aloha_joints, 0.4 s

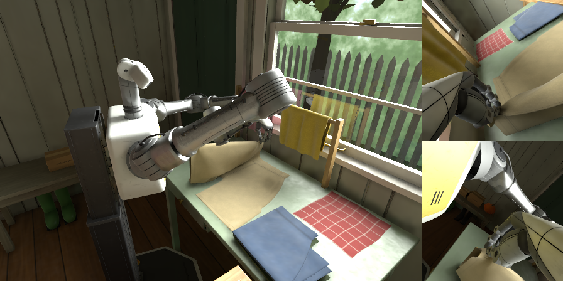R joints 120 49 -115 145 12 -4 84, 294 73 1049, -4 19 -98, -23 95 19, 0, tips 19 52 131, 26 61 136, 5 57 134, -11 54 131. L joints 63 51 -48 96 85 -76 -12, 692 185 950, -7 14 -99, -43 89 15, 0, tips 19 -51 131, 28 -62 136, 7 -61 135, -11 -54 131. Torso joints 677. Base. Camera 59 -909 1598, 27 84 -46, 95 -31 -2
[1.097, 0.884, -0.830, 1.668, 1.485, -1.323, -0.214, 0.00, 0.019, -0.051, 0.131, 0.028, -0.062, 0.136, 0.007, -0.061, 0.135, -0.011, -0.054, 0.131, 2.089, 0.858, -2.012, 2.527, 0.202, -0.074, 1.466, 0.00, 0.019, 0.052, 0.131, 0.026, 0.061, 0.136, 0.005, 0.057, 0.134, -0.011, 0.054, 0.131, 0.677, 0.000, 0.000, 0.000]

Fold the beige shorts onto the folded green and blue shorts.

[1.106, 0.879, -0.835, 1.664, 1.482, -1.330, -0.209, 0.00, 0.023, -0.082, 0.113, 0.021, -0.038, 0.125, 0.006, -0.048, 0.129, -0.011, -0.055, 0.131, 2.091, 0.868, -2.019, 2.527, 0.201, -0.061, 1.466, 0.00, 0.022, 0.081, 0.113, 0.020, 0.036, 0.124, 0.005, 0.048, 0.129, -0.011, 0.054, 0.131, 0.677, 0.000, 0.000, 0.000]
